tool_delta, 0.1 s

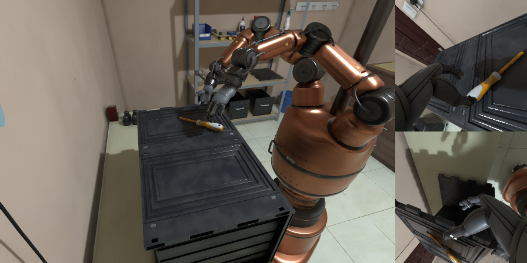R -4 485 909, -51 0 -86, 0 100 0, 69, tips 12 -1 105, 19 82 106, 5 79 106, -9 32 68. L 65 401 659, -14 99 9, 55 0 83, 57, tips 12 -5 105, 20 -74 105, 5 -74 105, -8 -34 55. Camera 788, 0 59 81, 100 -1 0

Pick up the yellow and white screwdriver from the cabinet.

R500500500500500500512t500492498i498506498m498511499r499551535 L500500500t500500500i500499500m500499499r500500500
